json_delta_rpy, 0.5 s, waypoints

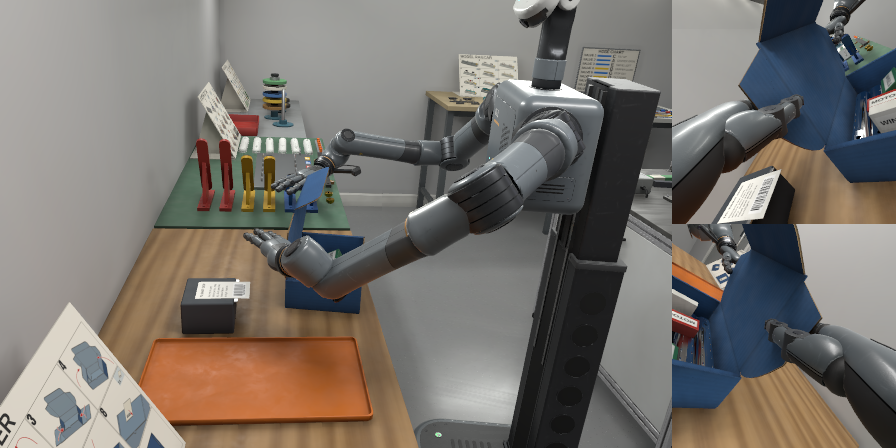R 601 -221 124, 26 40 -88, 48 74 47, 47, tips 71 87 86, 34 144 95, 6 156 97, -22 148 93. L 606 189 114, 24 -40 -88, -47 75 -47, 47, tips 72 -87 86, 33 -143 96, 6 -157 97, -22 -148 93. Base. Camera 430 1306 693, 4 -93 -37, -100 -7 5

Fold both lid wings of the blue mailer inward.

{"right": {"position": {"x": -9.3, "y": 12.9, "z": 0.2}, "rotation": {"roll": 0.3, "pitch": -0.4, "yaw": -14.8}, "grip": 0.50, "thumb": {"thumb_x": -0.2, "thumb_y": 0.2, "thumb_z": -0.1}, "index": {"index_x": 0.2, "index_y": 1.7, "index_z": -2.6}, "middle": {"middle_x": 0.0, "middle_y": -0.1, "middle_z": 0.1}, "ring": {"ring_x": 0.3, "ring_y": 0.2, "ring_z": 0.5}}, "left": {"position": {"x": -9.8, "y": -15.3, "z": 2.5}, "rotation": {"roll": -0.3, "pitch": 0.0, "yaw": 14.8}, "index": {"index_x": 0.0, "index_y": -2.1, "index_z": -3.7}, "middle": {"middle_x": 0.0, "middle_y": -0.5, "middle_z": -0.3}, "ring": {"ring_x": 0.0, "ring_y": 0.1, "ring_z": 0.2}}}
